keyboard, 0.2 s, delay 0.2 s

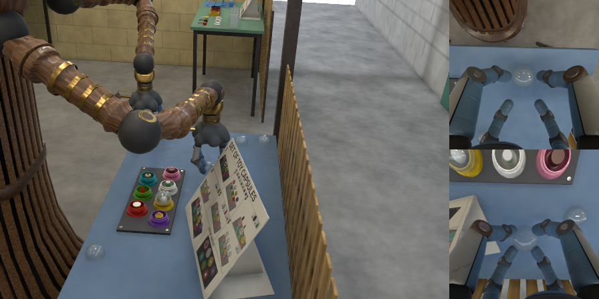R -11 852 1404, 1 100 0, 73 -1 69, 45, tips 0 -31 178, 34 0 178, 0 33 178, -32 0 178. L -279 868 1701, 0 100 0, -69 0 72, 70, tips 0 45 179, 45 0 179, 0 -45 179, -44 0 179. Base. Camera 950, 2 49 87, 100 -5 0

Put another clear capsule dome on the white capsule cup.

R> a43 f5 s8 x15
